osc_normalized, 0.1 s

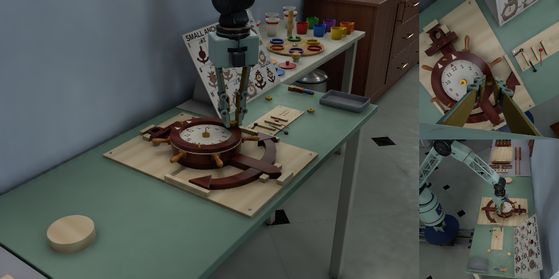R 856 -113 92, 0 0 -100, -64 -77 0, 22. Base. Camera 175 898 657, 53 -71 -46, -80 -60 -1

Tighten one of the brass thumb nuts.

[0.000, 0.001, -0.004, 0.000, 0.000, -0.165, 0.86, 0.000, 0.000, 0.000]
